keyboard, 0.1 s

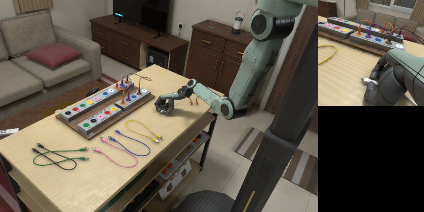R 98 930 1235, -27 91 -32, -81 -4 58, 0, tips 23 43 128, 25 68 130, 8 53 83, -14 49 74. Base. Camera 931, 5 58 81, 100 -9 0

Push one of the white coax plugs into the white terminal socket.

> r6 thumb 0 -2 1 index -1 1 1 middle 0 0 -1 ring 0 1 -2
